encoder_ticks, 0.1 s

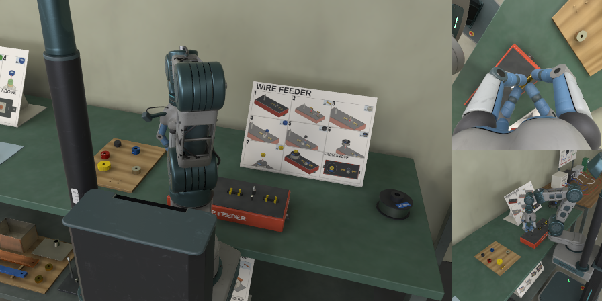R joints -17 -11 -26 136 -1 70 30, 396 144 166, 1 1 -100, 100 -2 1, 3, tips 0 -13 152, 26 0 157, 0 9 150, -27 0 157. Torso joints 577. Base. Camera -602 -228 816, 83 19 -52, 25 -97 5
1858,1921,1750,3594,2039,2840,2386,3,0,-13,152,26,0,157,0,9,150,-27,0,157,577,0,0,2048

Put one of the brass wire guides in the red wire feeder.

1950,1918,1699,3612,2052,2879,2282,3,0,-13,152,8,0,149,0,10,151,-8,0,148,577,0,0,2048
